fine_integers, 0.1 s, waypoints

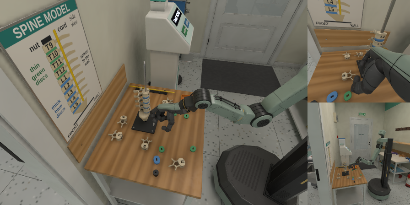R 617 455 142, 10 47 -88, 99 -16 2, 23, tips 22 27 129, 22 86 130, 8 52 89, -13 48 79. Base. Camera 328 884 825, 42 -57 -71, -81 -59 -1
61707,45504,14193,-21173,-18058,-5567,2320,2244,2679,12859,2231,8571,13033,800,5247,8929,-1342,4815,7938,0,0,0

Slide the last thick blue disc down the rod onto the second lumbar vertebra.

60919,46298,12983,-20224,-18870,-5359,2358,2253,2623,12913,2213,8641,13070,805,5249,9041,-1344,4842,7987,-112,0,-1
